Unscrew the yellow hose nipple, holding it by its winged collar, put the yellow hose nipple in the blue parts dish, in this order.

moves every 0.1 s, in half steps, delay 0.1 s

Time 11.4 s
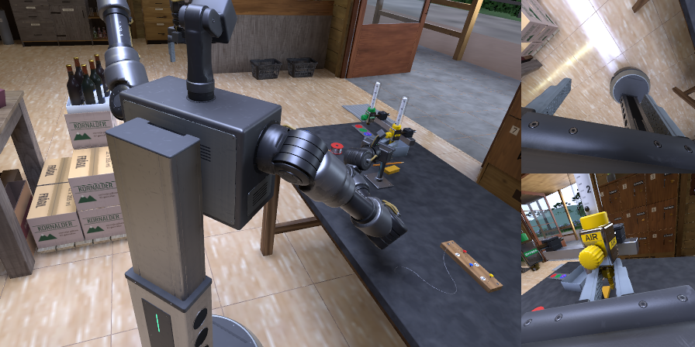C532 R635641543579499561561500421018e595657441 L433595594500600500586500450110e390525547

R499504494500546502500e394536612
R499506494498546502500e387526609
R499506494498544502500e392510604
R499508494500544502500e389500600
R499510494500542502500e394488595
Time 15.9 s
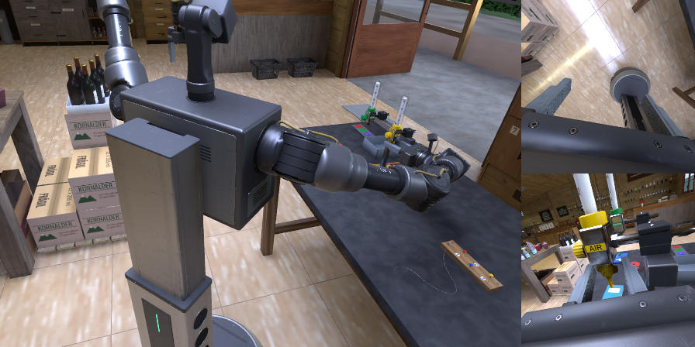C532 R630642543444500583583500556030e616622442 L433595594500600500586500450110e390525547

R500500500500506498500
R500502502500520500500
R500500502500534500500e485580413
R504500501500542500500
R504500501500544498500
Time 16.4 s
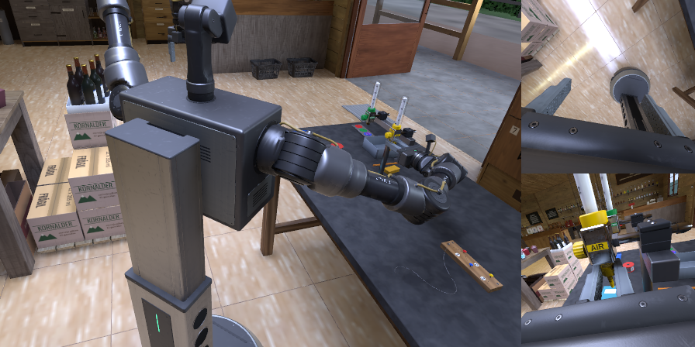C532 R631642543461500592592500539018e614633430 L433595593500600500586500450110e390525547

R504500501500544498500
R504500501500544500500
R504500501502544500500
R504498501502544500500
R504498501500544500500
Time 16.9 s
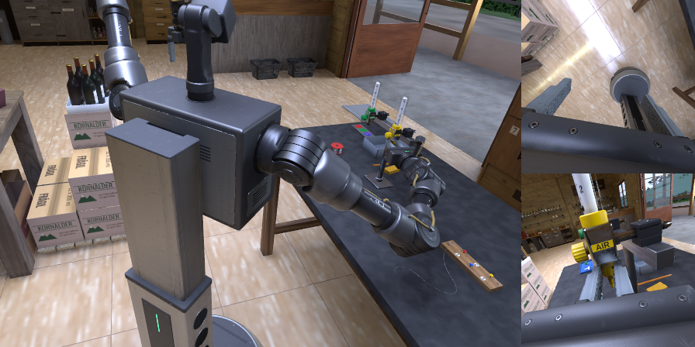C532 R632642544493500600600500507018e608645419 L433595594500600500586500450110e390525547

R504498501500544500500
R504498499500544500500
R504498499502544500500
R504498499502544500500
R504498499500542500500
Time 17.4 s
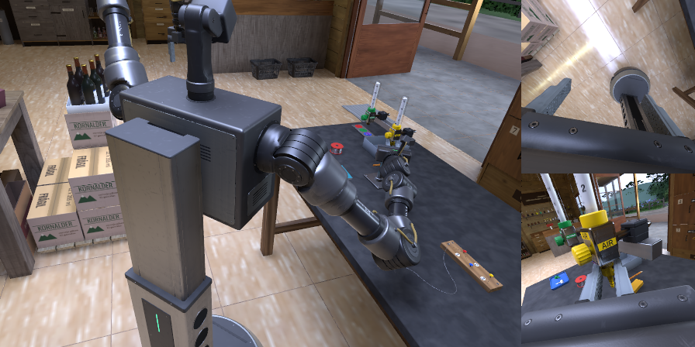C532 R633642543530500595595500470018e599657417 L433595594500600500587500450110e390525547

R504498499500542500500
R504498499502544498500
R503498497500544498500
R503498497500544500500
R503498497500544500500
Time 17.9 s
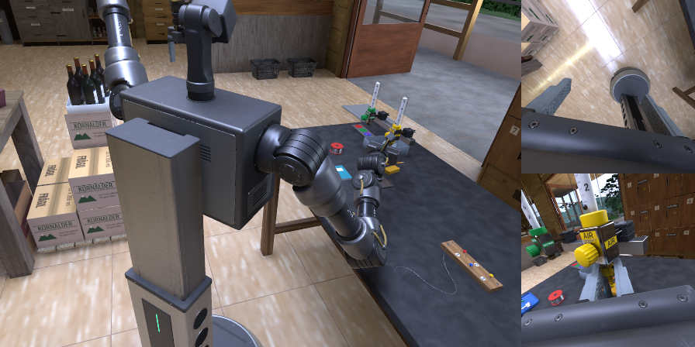C532 R634642543565500576576500435018e581671432 L433595594500600500586500450110e390525547

R503498497500544500500e432522599
R503498497500544500500
R503500497500544500500
R503500495500544500500
R503500495500544500500
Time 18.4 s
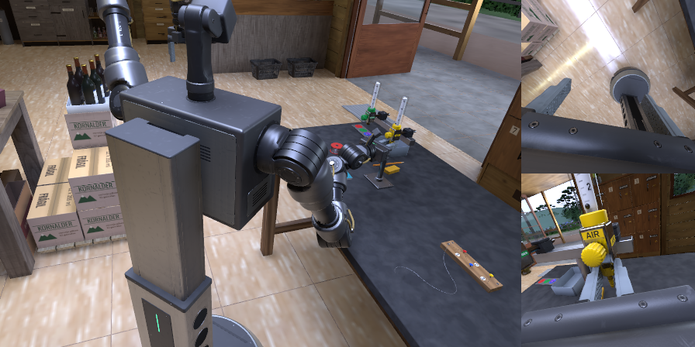C532 R635642542586500551551500414018e567674451 L433595594500600500586500450110e390525547

R503502495500544500500
R503502495500542500500e447466592
R503504495500544500500e435460594
R501506496500540502500e434456590
R499506496500528502500
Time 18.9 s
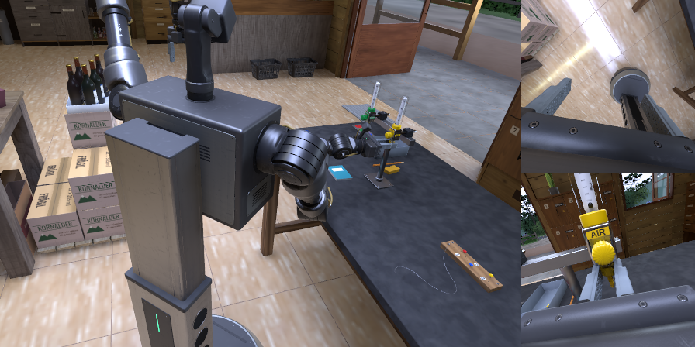C532 R635642541599499516516500401018e553668475 L432595594500600500586500450110e390525547

hold
hold
hold
hold
R500504500500498502523
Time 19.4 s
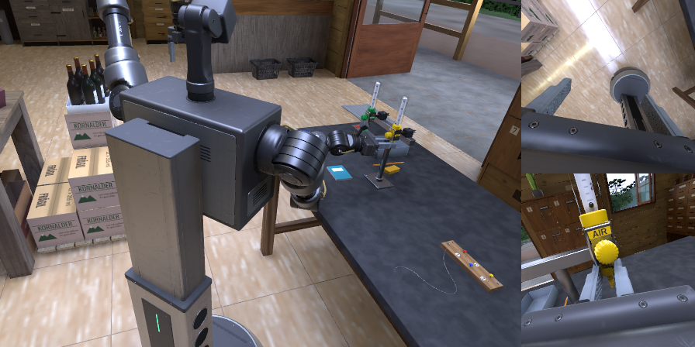C532 R635642540600499508508500400018e548663482 L433595594500600500586500450110e390525547

R500500500
R500500500500496500500
R500498500500492500500
R500500500500480500500
R500500502500466500500
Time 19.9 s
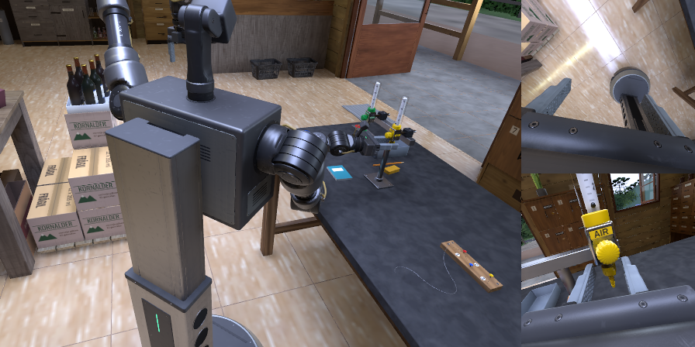C532 R635641541599500512512500401041e548664481 L432595594500600500587500450110e390525547

R500502500500458500500
R500500502500456500500
R500500502500458500500
R499500504500458500500
R497500505500456500500
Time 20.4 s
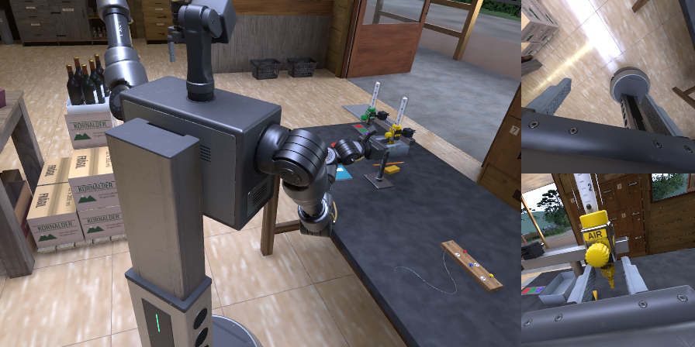C532 R635641542590500544544500410041e555674463 L433595594500600500586500450110e390525547

R497498503500456500500
R498500502500456500500
R498500502500456500500
R498502502500454500500
R497500503500454500500
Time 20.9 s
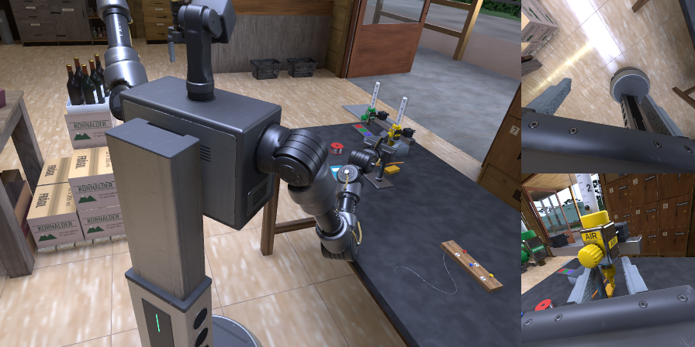C532 R634641543569500573573500431041e570676441 L433595594500600500586500450110e390525547

R497500503500456500500
R496500501500456500500
R498502500500456500500
R496500501500454502500
R498500502500454502500
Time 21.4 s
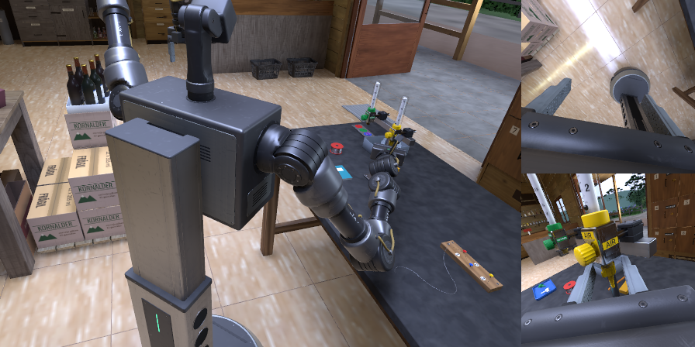C532 R633642543539500592592499461041e588668424 L433595594500600500586500450110e390525547

R498498500500454502500
R496498501500456500500
R496498501500456500500
R496498501500456500500
R496500499500456500500
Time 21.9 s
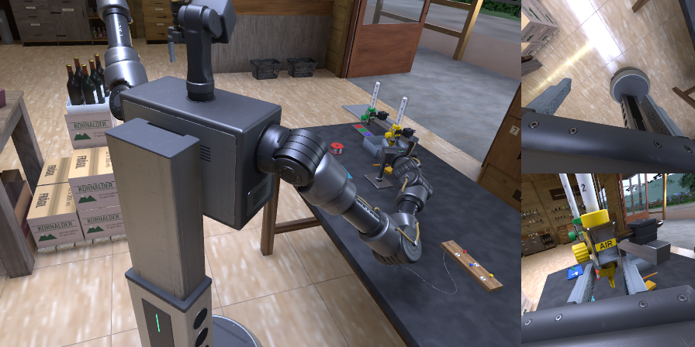C532 R632642544503500600600500497041e600656420 L433595594500600500586500450110e390525547

R496500499500456500500
R496500499500456500500
R496498499498456500500
R496500499498458500500
R494498499500460500500
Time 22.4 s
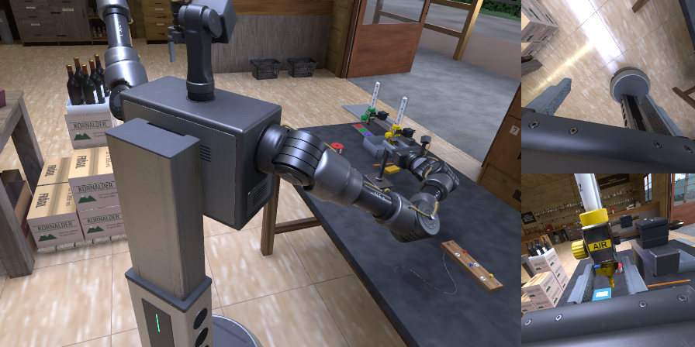C532 R631642543464500593593500536041e612638431 L433595594500600500586500450110e390525547

R494500499500462500460
R498498498500470500500
R500496498498480500500
hold
R500496498500500500500
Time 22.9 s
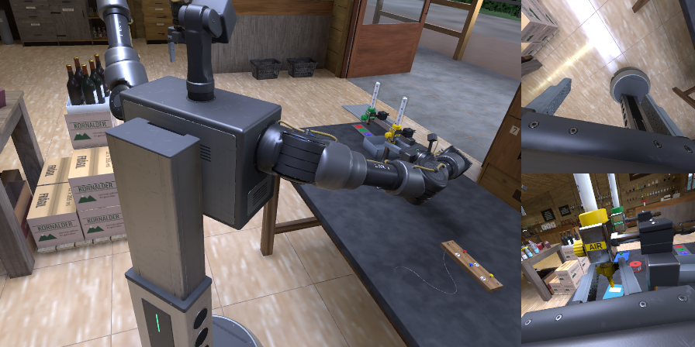C532 R630642543444500583583500556031e616621445 L433595594500600500586500450110e390525547

R500498500500510500500
R500498500500520500500
R502498500500526500500
R502498500502532500500
R504498499502538500500e463594426
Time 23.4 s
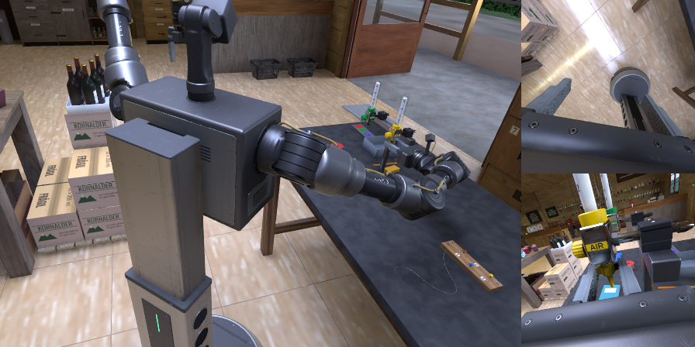C532 R630642543456501590590500544031e614630438 L433595594500600500586500450110e390525547

R504498499502544500500
R506498499502546500500
R506496499502544500500
R506496499502544500500
R504496499502544500500
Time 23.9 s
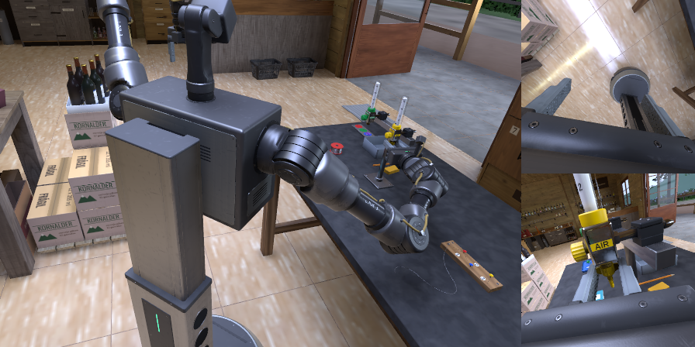C532 R632642544490501599599500510031e604650424 L433595594500600500586500450110e390525547

R506496499502544500500e443562494
R506496499502544500500
R505496497502544500500
R505496497502546500500
R505496497502546500500
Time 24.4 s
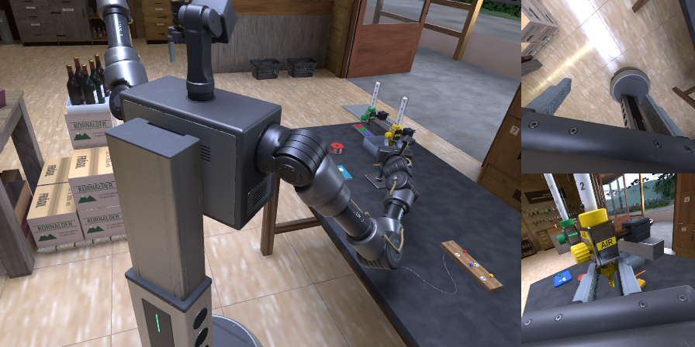C532 R633642544526501597597500474031e592664423 L433595594500600500586500450110e390525547

R503496497502546500500
R503496497502544500500
R503496495502544500500
R503496495500544500500
R503496495500544500500
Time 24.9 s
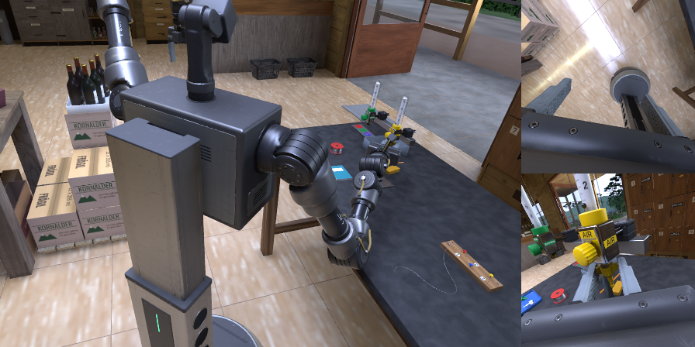C532 R634642543560500580580500440031e575675433 L433595594500600500586500450110e390525547

R503496495500544500500
R503496495500544500500
R503496495500544500500
R501498496500544500500
R501498494500544500500
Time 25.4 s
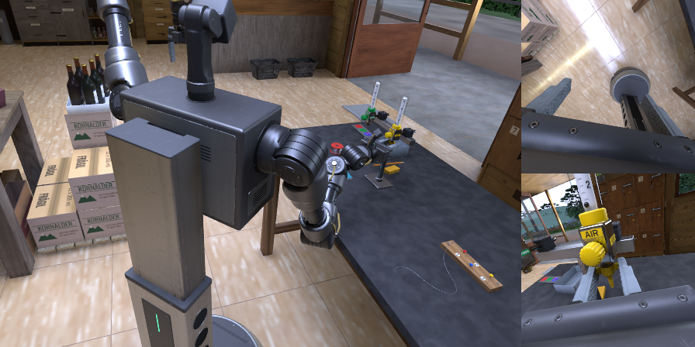C532 R635642542585500553553500415031e556678455 L433595594500600500586500450110e390525547

R501500494500542500500
R501502494500544500500
R501504494500544500500
R499506494500542502500
R499506496500532502500
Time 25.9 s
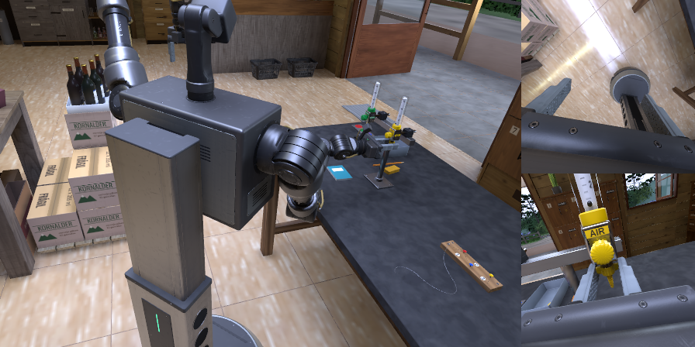C532 R635642541598499519519500402031e545669476 L433595594500600500586500450110e390525547

R498506498500518502500
hold
hold
hold
R498502500500498502510
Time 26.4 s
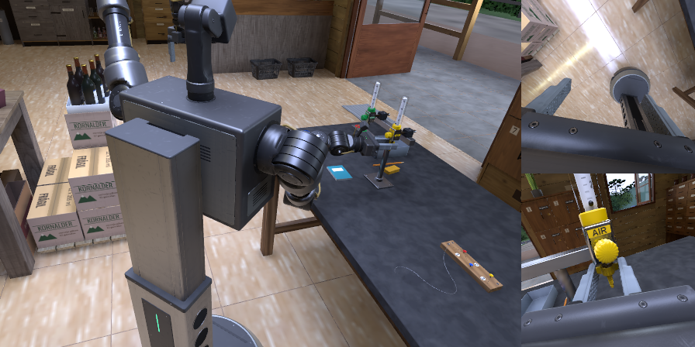C532 R636642540600499507507500400031e543663484 L433595594500600500586500450110e390525547

R498498500500496502500
R498498498500496502500
R501502496500492500500
R502502498500480500500
R502502500500466500500
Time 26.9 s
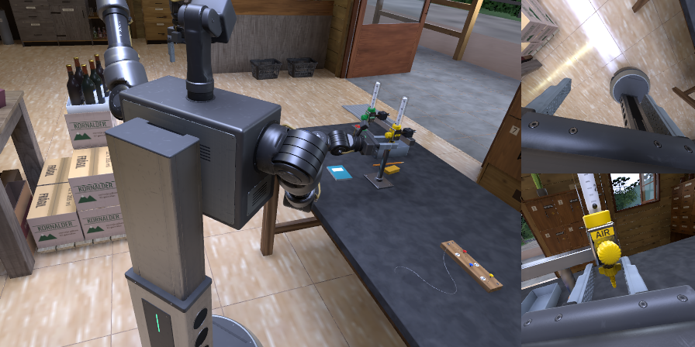C532 R635641541599499512512500401041e543664482 L432595594500600500587500450110e390525547

R500500502500460500500
R500500502500456500500e539546416
R498500502500456500500
R498500502500456500500
R498500502500456500500
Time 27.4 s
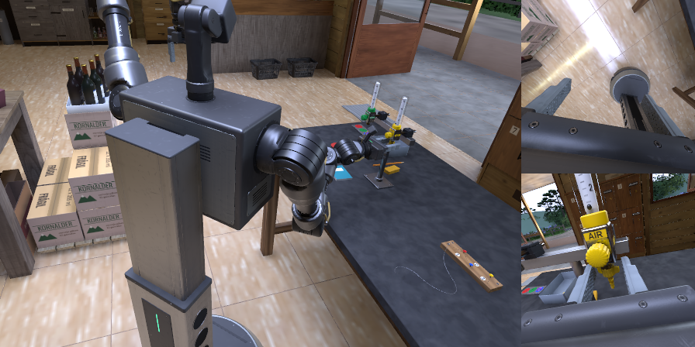C532 R635641542588500547547500412041e552676461 L433595594500600500586500450110e390525547

R498500502500456500500
R498500502500456500500
R498500502500456500500
R497500503500456500500
R497502503500456500500
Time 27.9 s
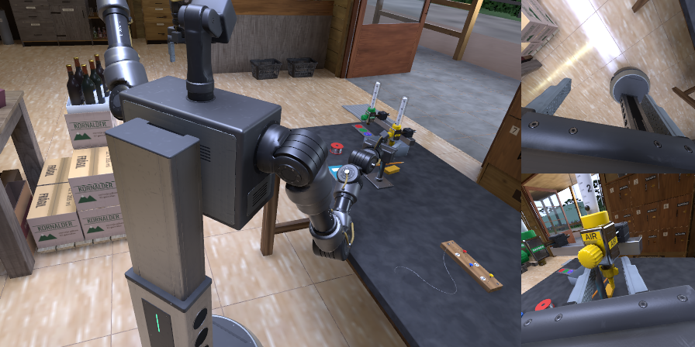C532 R634641543569500573573499431041e565678444 L433595594500600500586500450110e390525547

R497500503500456500500
R498502500500454502500
R498500500500454502500
R496500501500454502500
R498498500500456500500
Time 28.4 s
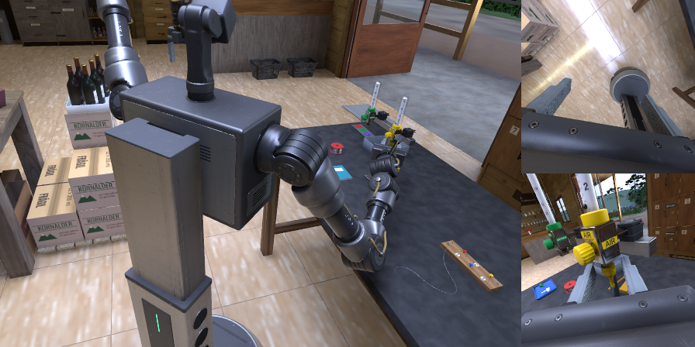C532 R633642543538500592592499462041e583671427 L433595594500600500586500450110e390525547

R496498501500456500500
R496498501500456502500
R496498501500456502500
R498500500500456500500
R498500498500456500500
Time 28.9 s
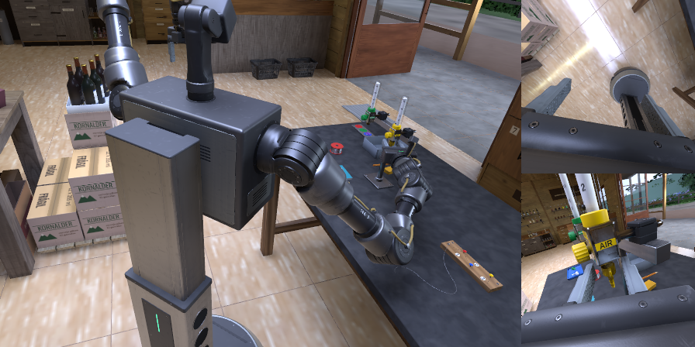C532 R632642544503500600600500497041e597659422 L433595594500600500586500450110e390525547

R496500499500456500500
R496498499500456500500
R494498499500456500500
R494498499500458500500
R496498499500462500500
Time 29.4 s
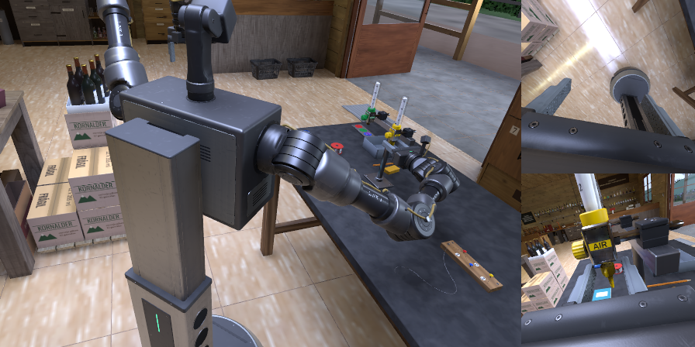C532 R631642543467500594594500533041e609644430 L433595594500600500586500450110e390525547

R496500499498468500500
R498498498498472500460
R498498498498478500500
R500496498500486500500
R498502498
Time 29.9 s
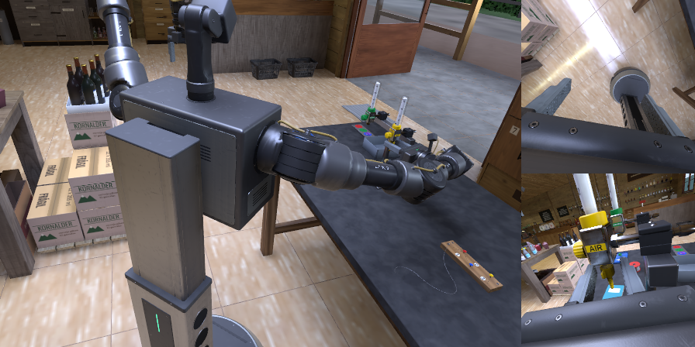C532 R630641543445500583583500555023e616620448 L433595594500600500586500450110e390525547

R500502500500502500500
R498502502500510500500
R498504502500518500500
R500502500500522498500
R502504500500526498500e478588431
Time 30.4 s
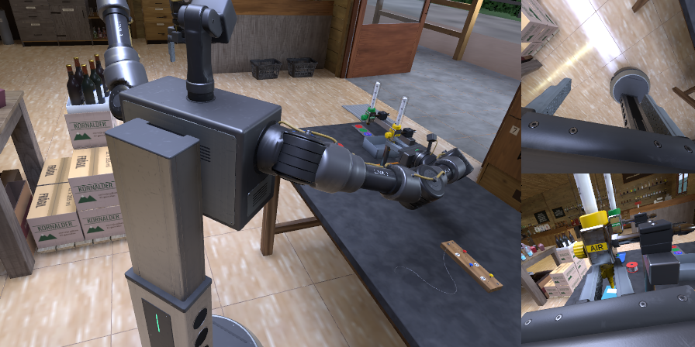C532 R630641543453500588588500547018e614630441 L433595593500600500586500450110e390525547

R502502502500532500500
R504502501500538500500
R504502501500542500500
R504502501500542500500
R504502501500544500500e450568460
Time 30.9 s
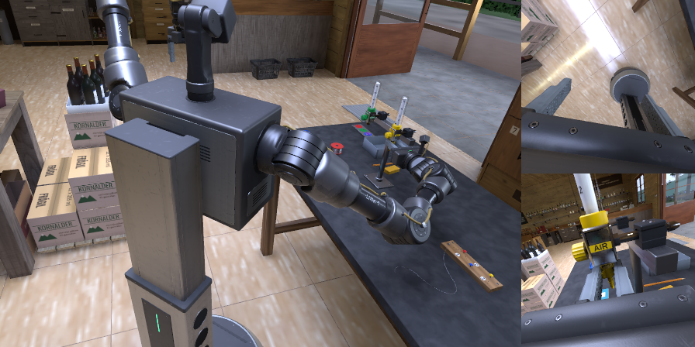C532 R631641544479500598598500521018e606647429 L433595593500600500587500450110e390525547

R504502501500544500500
R504502501502544500500
R504502499502544500500
R504500499500544500500
R504500499500544500500
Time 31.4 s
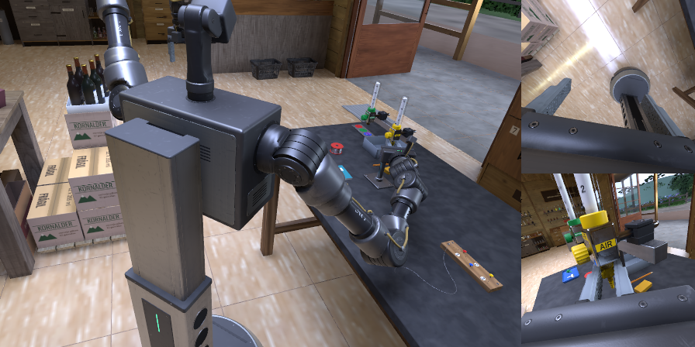C532 R633641544520500598598500480018e592664424 L432595594500600500587500450110e390525547

R504500499500542500500
R504500499500542500500
R503500497500544500500
R503500497500544500500
R503500497500544500500
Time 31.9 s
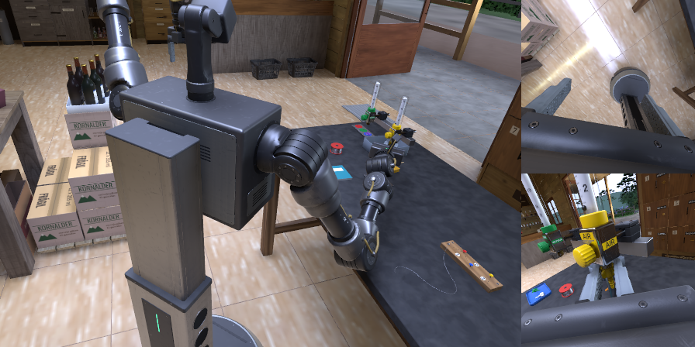C532 R634641543551500586586500449018e579673430 L433595594500600500587500450110e390525547

R503500497500544500500
R503500497500544500500
R503500497500542500500
R503502495500542500500
R503502495500544500500
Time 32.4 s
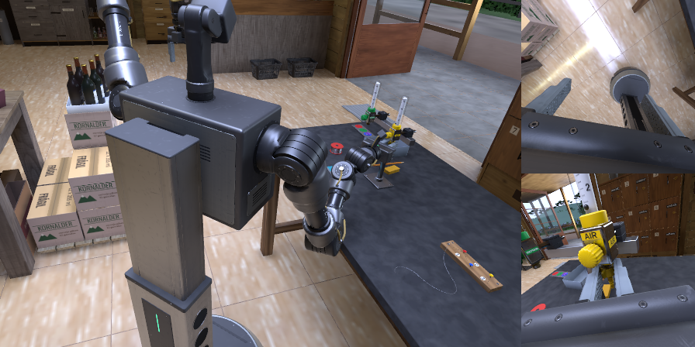C532 R635641542578500562562500422018e560679449 L432595594500600500586500450110e390525547

R503504495500544500500
R503504495500544500500
R501506496500544500500
R501508496500544500500
R501510496498544502500
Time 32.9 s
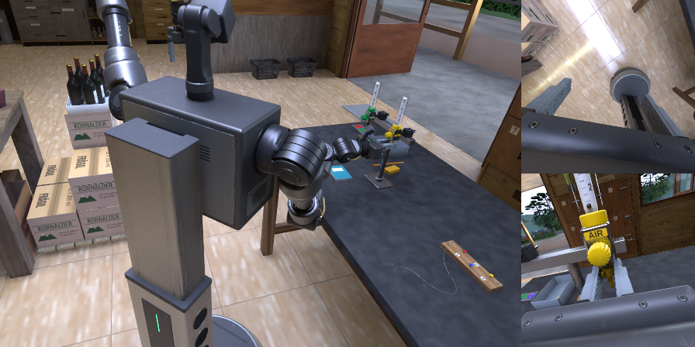C532 R635642541595499530530500405018e546673470 L432595594500600500586500450110e390525547

R501512496498540502500
R499512496498526502500
hold
hold
hold
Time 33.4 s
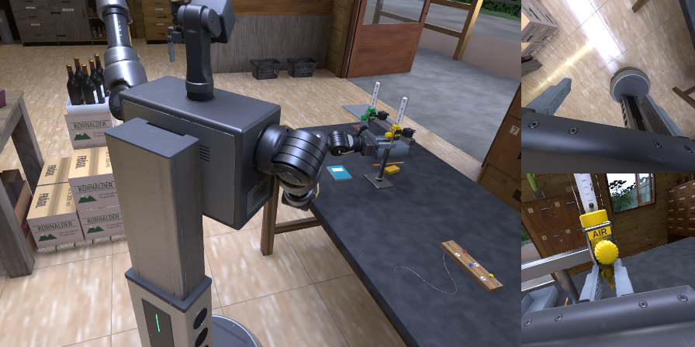C532 R635642540600499508508500400018e542663484 L432595594500600500586500450110e390525547

R500512500498500502523
R500508500
R498504500499498504500
R500494500500496502500
R500494500500492500500
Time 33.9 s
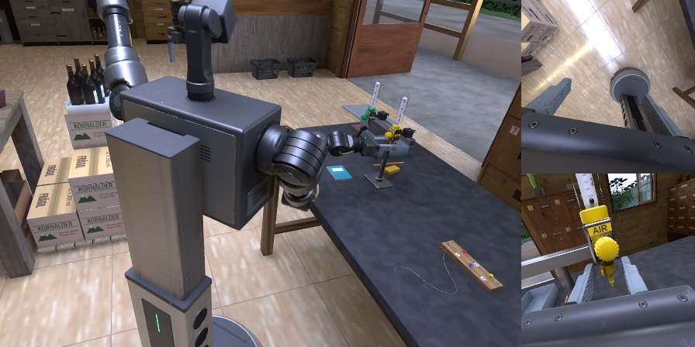C532 R635642541600500509509500400041e542664483 L433595594500600500586500450110e390525547

R500498500500480500500
R498498502502466500500
R500500502500458500500
R501500504500456500500
R499500504500456500500
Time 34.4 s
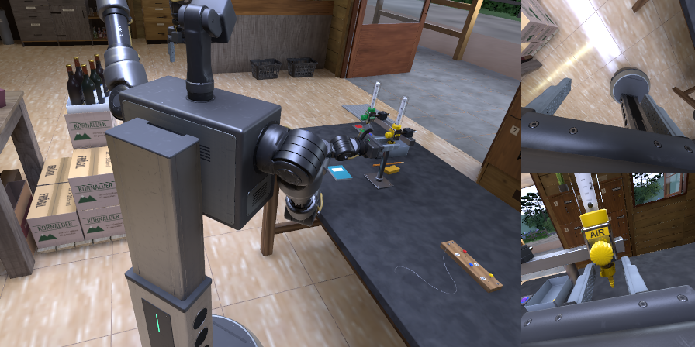C532 R635642541595500531531500405041e544671474 L432595594500600500586500450110e390525547

R497500505500456500500
R497500503500456500500
R498500502500456500500
R498500502502456500500e576508401
R498500502502456500500
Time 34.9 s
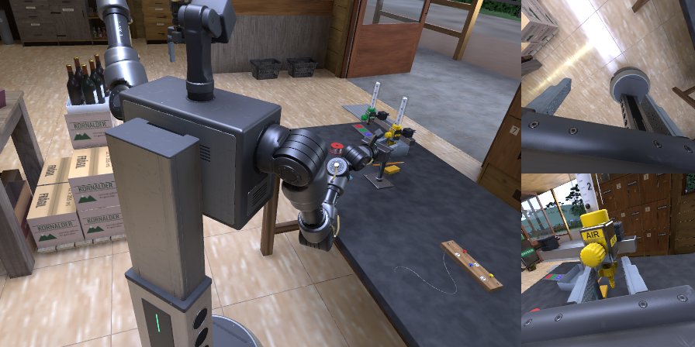C532 R634642542578500562562500422041e556678454 L432595594500600500586500450110e390525547

R497500503500456500500
R497500503500456500500
R497500503500456500500
R497500503500454500500
R497500503500454500500
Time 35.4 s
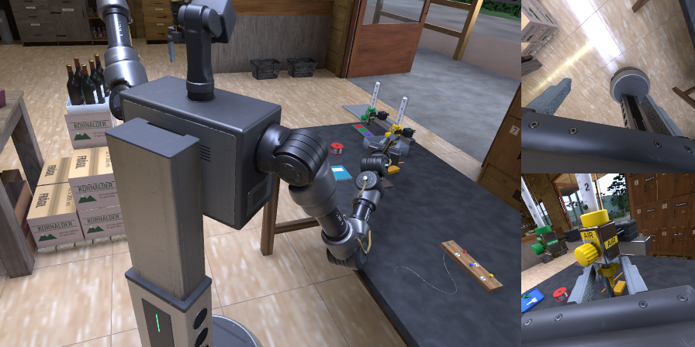C532 R633642543552500586586500448041e574675433 L433595594500600500586500450110e390525547

R497500503500454500500
R496500501500456502500
R498498500500456502500
R496500501500456500500
R496498501500454500500
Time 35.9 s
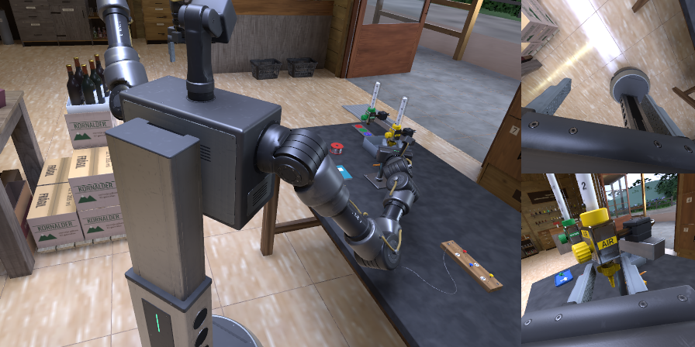C532 R632642544518500598598500482041e591665424 L433595594500600500586500450110e390525547

R496500499500454500500
R496498499500456502500
R496500499500456500500
R496498499500456500500
R496498499500456500500
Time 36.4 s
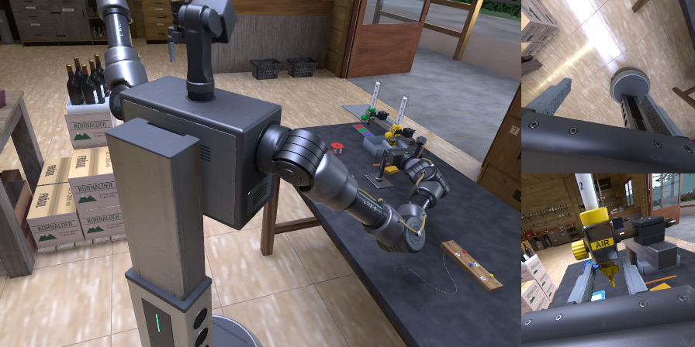C532 R631642544477500597597500523041e606648428 L433595594500600500586500450110e390525547

R494500499498458500500
R496500499498464500500
R498498498500470500500
R496498499500474500460
R498496498500478500500
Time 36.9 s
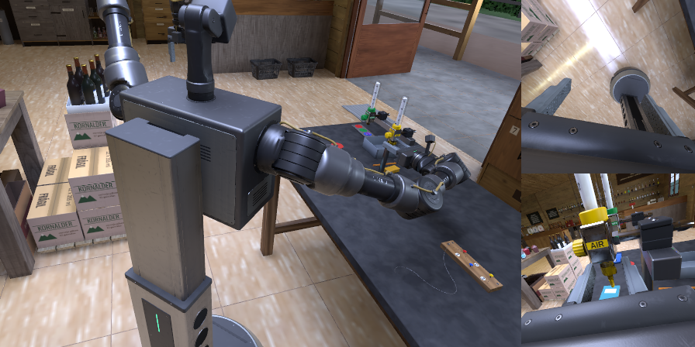C532 R630642543452499588588500548041e614631439 L433595594500600500586500450110e390525547

R500498498498484498500
Re501468531
R500500500500500500500
R497502503500508500500
R497502503500516500500e491562459
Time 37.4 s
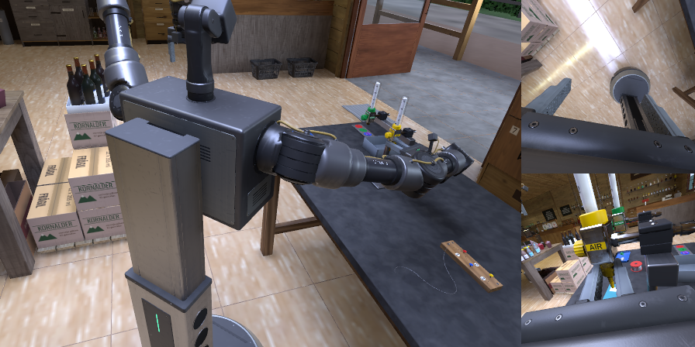C532 R630642543446500584584500554018e615620449 L433595594500600500586500450110e390525547

R498502502500520500500
R500502500500522500500e482586436
R502502502500526500500
R502502502500534500500e462594429
R502502502500542500500
